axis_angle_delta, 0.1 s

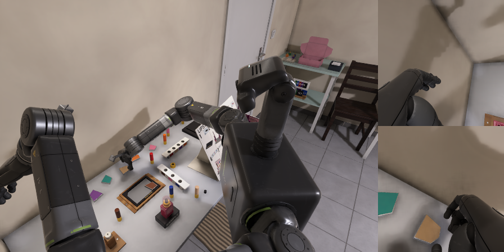R 500 -417 880, 0 0 -100, 64 -77 0, 31, tips 16 15 107, 16 79 108, 6 44 74, -10 40 66, -21 39 60. L 559 70 1297, 0 0 -100, -100 0 0, 96, tips 15 12 123, 21 -106 124, 4 -106 125, -13 -107 122, -28 -104 102. Base. Camera 210 424 1732, -4 -81 -58, -100 4 1

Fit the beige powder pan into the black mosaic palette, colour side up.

right position: 0.3 0.2 -0.3; rotation: -0.29 0.06 0.95 0.1; thumb: 0.0 0.0 0.0; index: 0.0 0.0 0.0; middle: 0.0 0.0 -0.1; ring: 0.0 0.1 0.0; little: 0.0 0.0 0.0
left position: 0.0 0.0 0.0
base: 0.0 0.0 0.0
